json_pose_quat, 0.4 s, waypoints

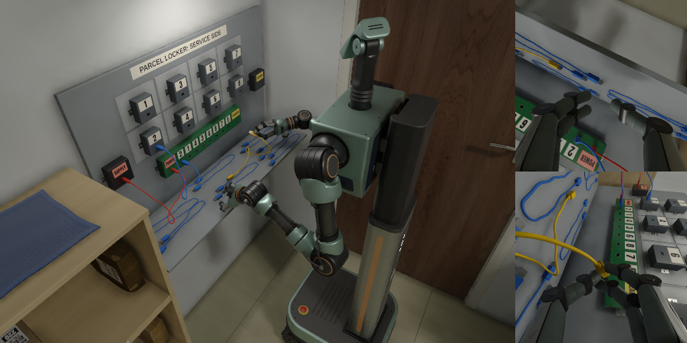R 578 -183 944, 65 75 -10, -6 18 98, 0, tips 0 -9 144, 12 12 146, -12 -4 143. L 469 205 892, 78 -19 -60, -10 91 -41, 26, tips 0 22 145, 12 -22 147, -12 -21 146. Base. Camera -266 965 1849, 47 -63 -62, -83 -56 -5
{"right": {"position": [0.578, -0.183, 0.944], "rotation": [0.287, 0.202, 0.712, 0.608], "gripper": 0.000, "thumb": [0.000, -0.009, 0.144], "index": [0.012, 0.012, 0.146], "middle": [-0.012, -0.004, 0.143]}, "left": {"position": [0.469, 0.205, 0.892], "rotation": [0.413, -0.132, 0.885, -0.168], "gripper": 0.026, "thumb": [0.000, 0.022, 0.145], "index": [0.012, -0.022, 0.147], "middle": [-0.012, -0.021, 0.146]}, "base": [0.000, 0.000, 0.000]}

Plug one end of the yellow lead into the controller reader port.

{"right": {"position": [0.561, -0.190, 0.962], "rotation": [0.222, 0.298, 0.638, 0.674], "thumb": [0.000, 0.001, 0.139], "index": [0.012, -0.004, 0.139], "middle": [-0.012, -0.009, 0.140]}, "left": {"position": [0.468, 0.205, 0.892], "index": [0.012, -0.022, 0.146]}}
